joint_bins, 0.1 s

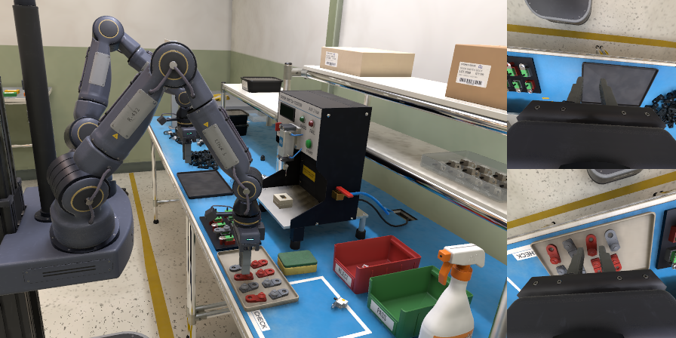R joints -18 42 -40 109 12 33 -14, 434 -281 43, 0 1 -100, 14 99 1, 28. L joints 15 16 12 115 -30 52 16, 389 271 153, 0 0 -100, -2 100 0, 30. Torso joints 499. Base. Camera 139 -1120 622, 32 88 -34, 94 -33 5

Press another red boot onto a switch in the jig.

128 128 128 128 128 128 128 65 128 128 128 128 128 128 128 70 128 128 128 128
